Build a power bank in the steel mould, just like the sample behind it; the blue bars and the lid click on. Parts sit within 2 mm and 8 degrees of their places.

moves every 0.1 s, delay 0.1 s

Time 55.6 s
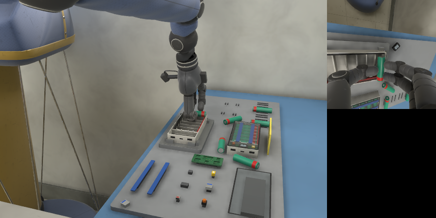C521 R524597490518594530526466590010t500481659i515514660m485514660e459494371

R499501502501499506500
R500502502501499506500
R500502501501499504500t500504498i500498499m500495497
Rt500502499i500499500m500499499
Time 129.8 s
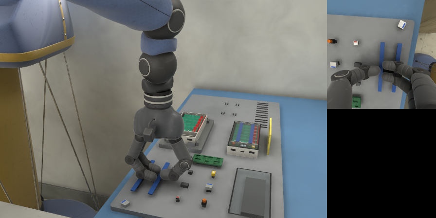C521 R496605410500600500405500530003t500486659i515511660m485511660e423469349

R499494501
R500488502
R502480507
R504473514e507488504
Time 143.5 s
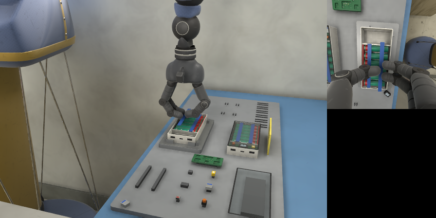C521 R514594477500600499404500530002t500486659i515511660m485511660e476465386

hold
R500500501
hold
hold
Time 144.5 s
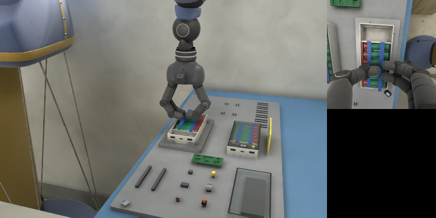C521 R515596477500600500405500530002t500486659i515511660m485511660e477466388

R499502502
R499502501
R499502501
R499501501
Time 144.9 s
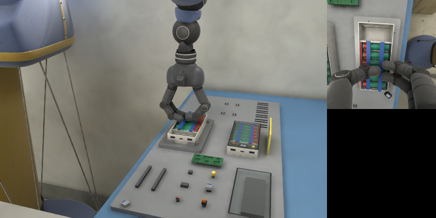C521 R515598477500600500405500530002t500486659i515511660m485511660e477467388

R499501501t500503499i500497498
Rt500501500i500499500m500499500
Rt500499500i500501500m500501500
Rt500498500i500503500m500503500
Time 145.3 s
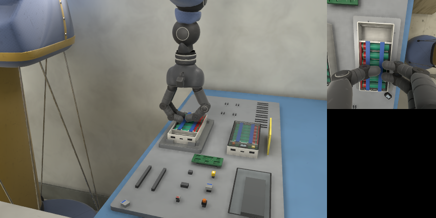C521 R514598477500600500405500530002t500486659i515511660m485511660e477468388

Rt500496500i500504500m500504500
hold
R499499502t500499500i500504501m500504501
hold
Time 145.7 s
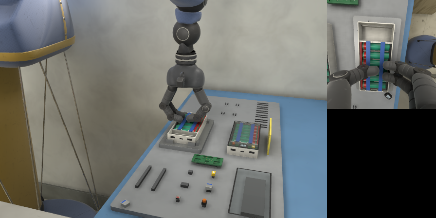C521 R515598477500600500405500530007t500483659i515512659m485513659e477468388

Rm500503501
Ri500503501m500503501
hold
R499497501i500503502
R500495501m500502502
R505495499m500501501
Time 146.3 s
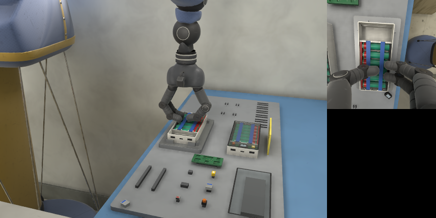C521 R515598478500600500405500530010t500483659i515516661m485516660e477468388

R509496498i500500499
R507497499i500499499m500499499
R503498500
hold
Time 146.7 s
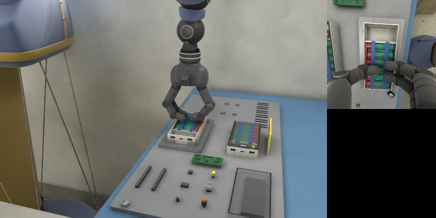C521 R517597477500600500405500530010t500483659i515516661m485516661e477467388

hold
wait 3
R499501501e500500500
R499503501
R500505501
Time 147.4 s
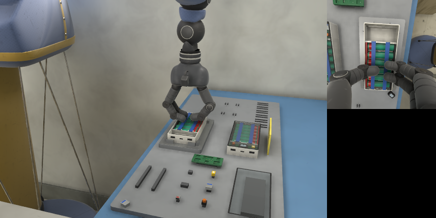C521 R518597477500600500405500530010t500483659i515516661m485516660e477467388

R499505501
R499506501
R500508501m500500501
R500510501
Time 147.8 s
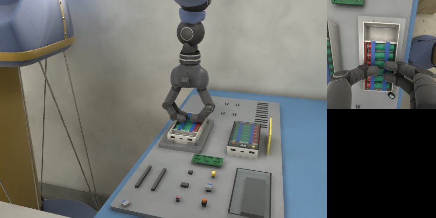C521 R517598477500600500405500530009t500483658i515515659m485515659e478467388

R500512501m500500502
Rt500499501
Ri500500503m500500503
hold
Rt500499503
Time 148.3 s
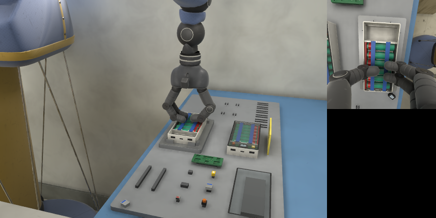C521 R518598477500600500405500530009t500484657i515515658m485515659e478468388

Ri500500504m500500504
R499507500
R499502500500501500500t500498502i500502503m500501503
R499495499t500500501i500500501m500500501
R499488496500503500500i500500501
R497487486500508500500i500499500
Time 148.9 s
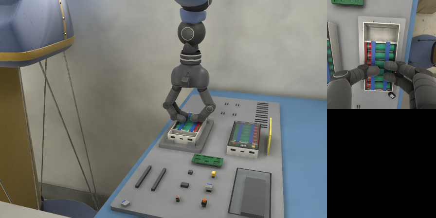C521 R518598476500600500405500531010t500483659i515516661m485516661e477468388

R495490474500514499500e479495479
R493496460500521500500i500500499e470499470
R493498450500526500500e463503465
R493499444500529500500e458505463
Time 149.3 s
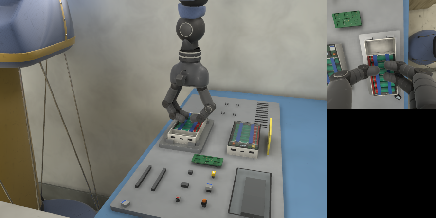C521 R516594466500600500413500549009t500484659i515515661m485515661e469465379

R493500443499530500500e459505467
R493499442499531500500e457505468
R494498442499531500500e457506471
R494498442500530500500e457504473
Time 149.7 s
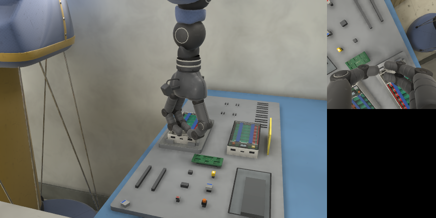C521 R514594444500600500437500578009t500484659i515515660m485515661e451467365

R493499443500530500500
R494498442499531500500
R493500444499530500500
R493499444499529500500e464505484
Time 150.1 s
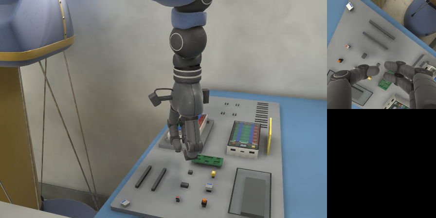C521 R511594416500600500483500599009t500484659i515515660m485515661e433469354

R493499448499527500500e469502487
R495500459499522500500
R497503472500516500500
R498507486499508500500
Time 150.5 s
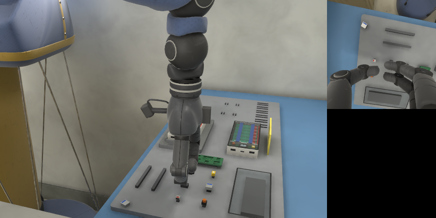C521 R509594396500600500519500598009t500484659i515515660m485515661e420470348

R499507495499503500500
R499504500
hold
hold
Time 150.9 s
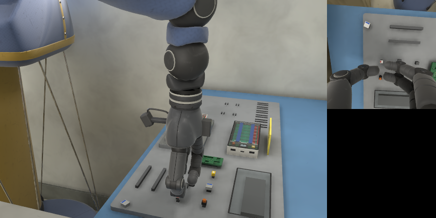C521 R509598390500600500530500595009t500484659i515515660m485515661e419472347

hold
hold
R499502501500499500500
R498505501500497500500
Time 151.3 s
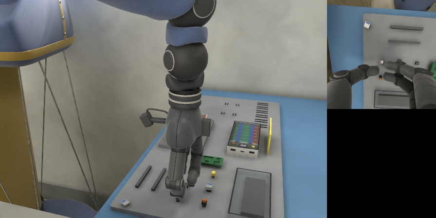C521 R509598390500600500530500595009t500484659i515515660m485515661e419472347

R498510501
R499512501
R499511501
R499507501500499499500
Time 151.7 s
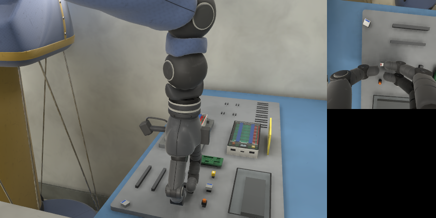C521 R508603390500600500527500596009t500484659i515515660m485515661e419474348

R499503501
hold
hold
Rt500504499i500496500m500495499
Rt500505499i500495500m500494499
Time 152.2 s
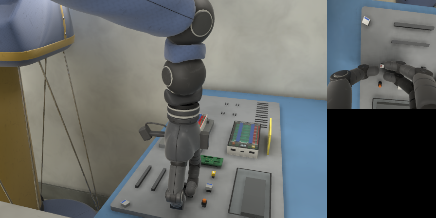C521 R508604390500600500526500596009t500484659i515515660m485515661e419475348

hold
Rt500504500i500495500m500495500
Rt500500499i500499500m500500499
Rt500501498i500498498m500500499
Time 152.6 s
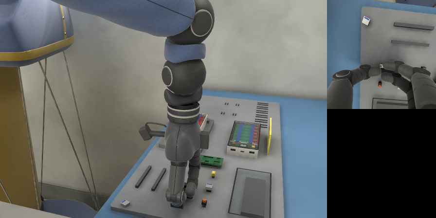C521 R508604390500600500526500596001t500488659i515512661m485509660e419475348

Rt500502498i500497497m500500499
Ri500496498m500498500
Rt500503499
R499497502
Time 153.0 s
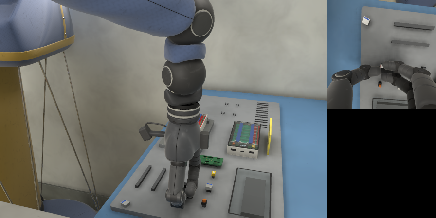C521 R508604390500600500526500596000t500487658i515512660m485509659e419475348

R499494501
R500490502
R502486506500501499500
R505484513501502497500e499494500
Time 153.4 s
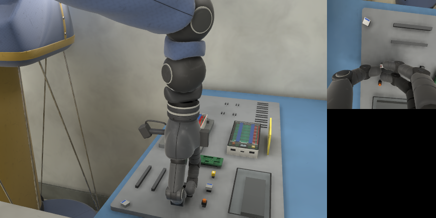C521 R508603390500600500526500596000t500488658i515512661m485507659e419474347

R511488524503502495500
R517493534504503492500
R522497543505504490500
R524499548506504488500e506508502
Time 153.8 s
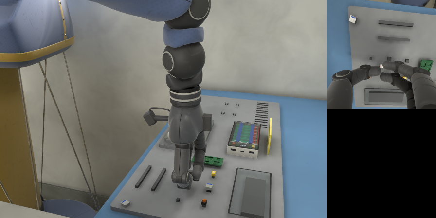C521 R513598399508600503529495595000t500488658i515512661m485507659e419473348

R524499549506504488500e508507503
R523499546506504488500
R518499537505504490500
R513498527503503492500
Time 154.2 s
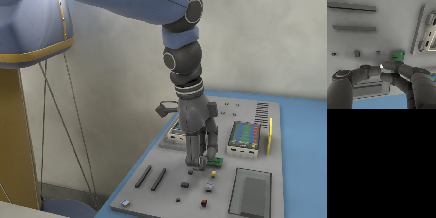C521 R524598419523597510533483593000t500488658i515512661m485507659e424476349

R507501517502501495500i500495497
R502503508
R500502502
hold
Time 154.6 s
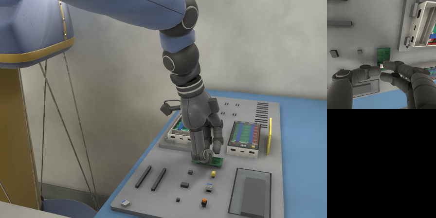C521 R528599426530595512534478591000t500488658i515512661m485507659e426478350

hold
R499499502500500499500
hold
hold
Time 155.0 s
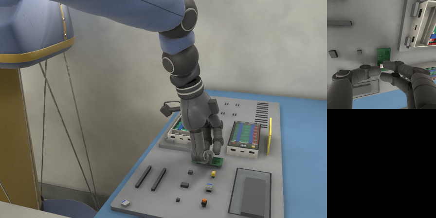C521 R528600426531594512534477591000t500488658i515512661m485507659e425479350

R500498501
hold
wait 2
R499500500500501500500
R499502500
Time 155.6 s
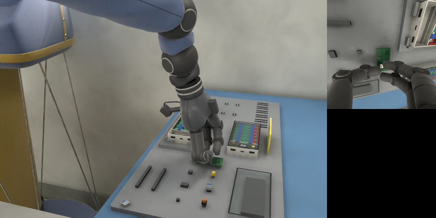C521 R528600426531594512534477591000t500488658i515512661m485507659e425479350

R499504500500501501500
R499504500500501501500
R500503501500501500500
R499501501
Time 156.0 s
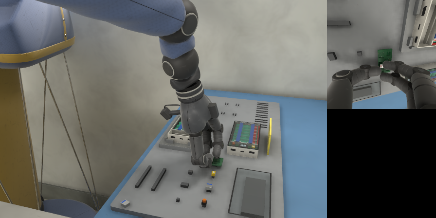C521 R528602426530595512536477590000t500488658i515512661m485507659e426480350

R499500501
R499500501
R498500501
R497499500
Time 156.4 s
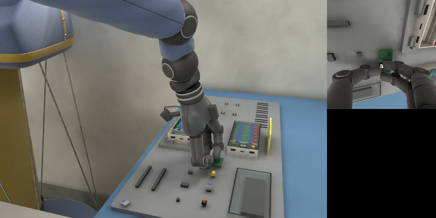C521 R528603426531594512536477590000t500488658i515512661m485507659e426480350

R497499500
R498498500500500501500
R499499501499500504500
R500499502497500506500t500502500i500494497
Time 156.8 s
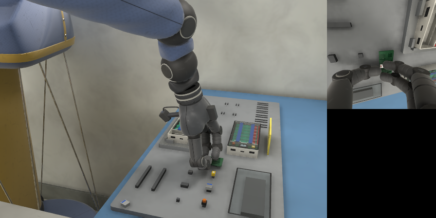C521 R527603425530595512536477590000t500488658i515512661m485507659e425480350

R501499502496500508500e525493511
R501499501496500509500
R500499501497500509500
R500500501497500508500t500504498m500499500
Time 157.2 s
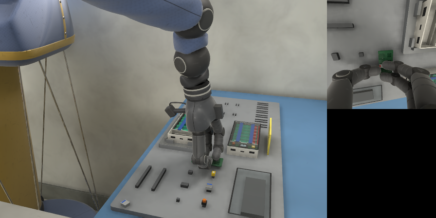C521 R527603425519598507538486591000t500487660i515511660m485507659e434478354

R500499501496500507500
R500499502496500507500t500503498i500496498
R500499502498500505500t500501499i500499499
R500498501t500499500i500501500m500502500
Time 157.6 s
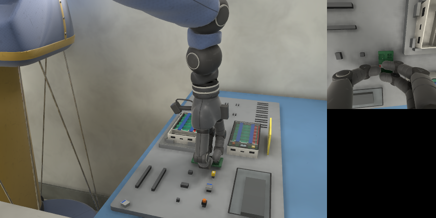C521 R527603426509600503539493592000t500487660i515511660m485506659e443476359

Rt500497500i500502500m500503500
Rt500496500i500504500m500505500
Rt500496500
Rt500499499m500505500
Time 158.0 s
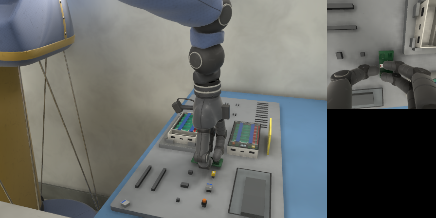C521 R527603425508600503539494592005t500484660i515513660m485510659e444476359

Rm500504501
hold
hold
R499495501
R499490500t500499499i500502500m500502500
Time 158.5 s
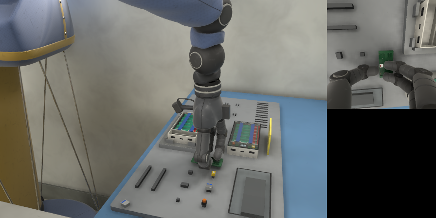C521 R527603425508600503539494592008t500483659i515515660m485514660e444476359

R500485496499498501500
R502483490499496502500t500499500e500489501
R505487481498494504500e502489501
R506493473497492505500e506493504
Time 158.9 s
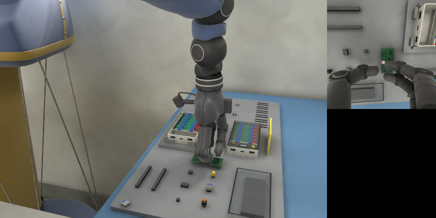C521 R528599423507600503537495593011t500482658i515516660m485516660e443473359

R506496476498492504500
R503500484498494503500
R501498493
R500497499499499501500
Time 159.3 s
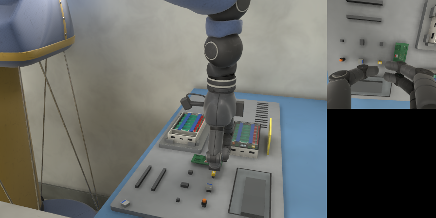C521 R530597413501600501527499596011t500482659i515516660m485516660e445470360

hold
hold
hold
R499501501500501500500
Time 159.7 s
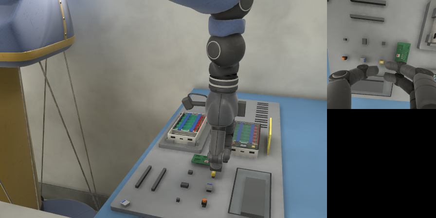C521 R530597413500600500526500596011t500482659i515516660m485516660e445470360

R499505500500503500500
R499510500
R499513501
R499511501
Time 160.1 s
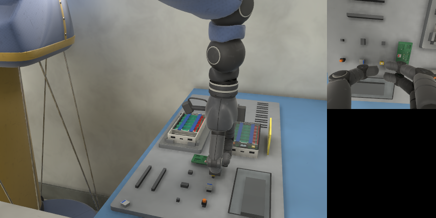C521 R530600413500600500529500596011t500482659i515516660m485516660e446472361

R499507501
R499502501500501499500
hold
hold
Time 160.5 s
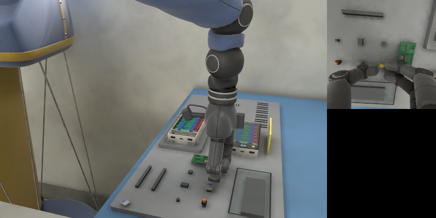C521 R530604413500600500530500596011t500482659i515516660m485516660e446474361

Rt500505500i500496500m500496500
Rt500506500i500495500
Ri500495500m500495500
Rt500504500i500495500m500495500
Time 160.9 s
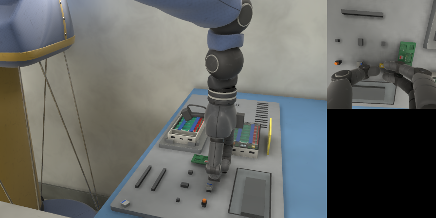C521 R530604413500600500530500596004t500486659i515513660m485513660e446474361

Rt500499499i500499499m500495500
Rt500500499i500498499m500501500
Rt500502498i500497498m500500499
Rt500504498i500496498m500500499
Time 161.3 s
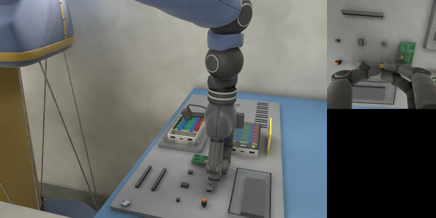C521 R530604413500600500530500596003t500486659i515513661m485510660e446474361

hold
hold
R499494501
R499490501
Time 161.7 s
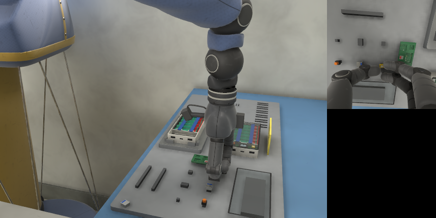C521 R530604413500600500530500596002t500486659i515513661m485509659e446474361

R501484504500501498500
R503481508502502496500
R506484514504504492500e486498492
R509491518506505489500
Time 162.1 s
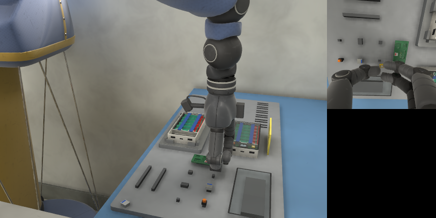C521 R531597415504600502532497595002t500486659i515513661m485509659e444472359

R511496522507506486500
R512499524507507485500
R510500521506506487500
R507501516505505490500
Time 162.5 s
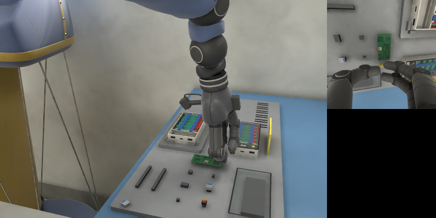C521 R537596424523597510538482591002t500486659i515513661m485509659e436475355

R503504509503503494500
R500507505501501497500
R500505502
hold
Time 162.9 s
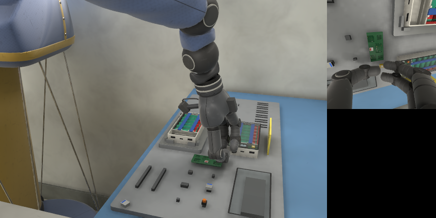C521 R538598427530595511540477589002t500486659i515513661m485509659e433479354

R499498501501500499500
hold
hold
hold
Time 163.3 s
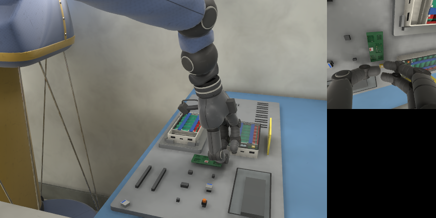C521 R538599427531594512540475588002t500486659i515513661m485509659e432479353

hold
R496501503
R492502504500501500500
R490503505500502501500e499500499
R490502505500502501500
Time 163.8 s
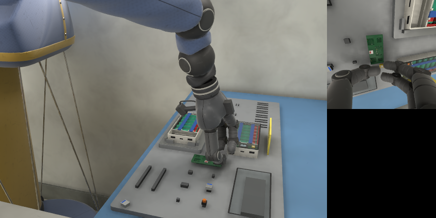C521 R536600427531594512540475588002t500486659i515513661m485509659e432480353

R494502504
R497502502
R499501501
hold
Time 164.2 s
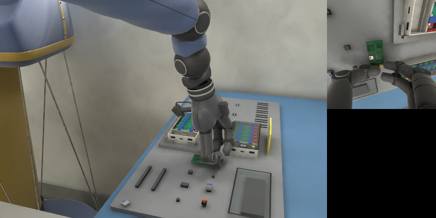C521 R534601428531594512542476587002t500486659i515513661m485509659e432480353

R499499500
R498499500
R497499500
hold
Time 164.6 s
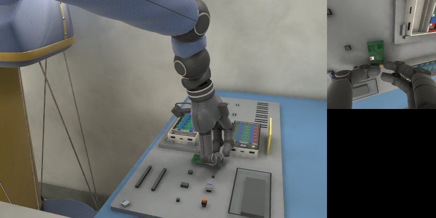C521 R534602428531594512542476587002t500486659i515513661m485509659e432480353

R499499501498500503500
R500499501497500507500
R501499502497500509500
R501499502497500509500
